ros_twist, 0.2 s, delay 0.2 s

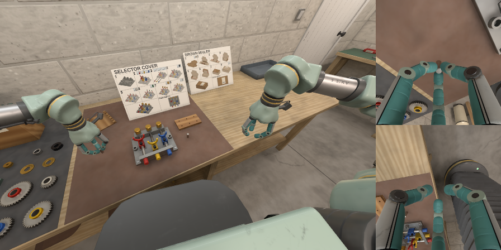R 371 -344 991, 0 0 -100, -88 47 0, 24, tips 0 -20 147, 17 10 147, -17 10 147. L 485 299 909, 0 0 -100, 5 -100 0, 7, tips 0 12 146, 9 -5 146, -10 -5 146. Base. Head -12 46. Camera 104 -17 1380, 67 -15 -72, -21 -98 0

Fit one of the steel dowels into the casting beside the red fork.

right_twist: {linear: {x: -0.001, y: -0.002, z: 0.000}, angular: {x: 0.00, y: 0.00, z: 0.00}}
right_gripper: {position: 0.024}
right_thumb: {thumb_x: 0.000, thumb_y: 0.000, thumb_z: 0.000}
right_index: {index_x: 0.000, index_y: 0.000, index_z: 0.000}
right_middle: {middle_x: 0.000, middle_y: 0.000, middle_z: 0.000}
left_twist: {linear: {x: 0.022, y: -0.175, z: -0.073}, angular: {x: -0.02, y: -0.03, z: 0.45}}
left_gripper: {position: 0.000}
left_thumb: {thumb_x: 0.000, thumb_y: 0.000, thumb_z: 0.000}
left_index: {index_x: 0.000, index_y: 0.000, index_z: 0.000}
left_middle: {middle_x: 0.000, middle_y: 0.000, middle_z: 0.000}
cmd_vel: {linear: {x: 0.000, y: 0.000}, angular: {z: 0.00}}
head: {pan: 0.00, tilt: 0.00}
